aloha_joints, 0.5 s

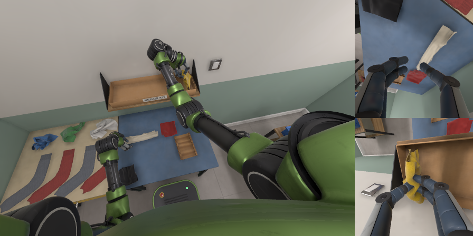R joints -15 50 66 -67 -111 -103, 718 -202 1258, 9 -35 -93, 1 93 -36, 0, tips 0 -7 144, 12 6 147, -12 6 147. L joints 7 -12 116 3 -61 -162, 464 228 991, 8 -24 -97, 94 34 0, 24, tips 0 21 146, 12 -20 146, -12 -20 146. Torso joints 798. Base. Camera 101 -15 1789, 51 -12 -85, -23 -97 0
[0.125, -0.216, 2.020, 0.058, -1.072, -2.836, 0.19, 0.000, 0.021, 0.146, 0.012, -0.020, 0.146, -0.012, -0.020, 0.146, -0.260, 0.871, 1.148, -1.167, -1.933, -1.792, 0.00, 0.000, -0.007, 0.144, 0.012, 0.006, 0.147, -0.012, 0.006, 0.147, 0.798, 0.000, 0.000, 0.000]

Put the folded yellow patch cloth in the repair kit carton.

[0.125, -0.216, 2.020, 0.058, -1.072, -2.836, 0.19, 0.000, 0.022, 0.146, 0.012, -0.020, 0.146, -0.012, -0.020, 0.146, -0.297, 0.880, 1.042, -1.146, -1.939, -1.693, 0.00, 0.000, 0.019, 0.129, 0.012, -0.018, 0.134, -0.012, -0.018, 0.134, 0.798, 0.000, 0.000, 0.000]
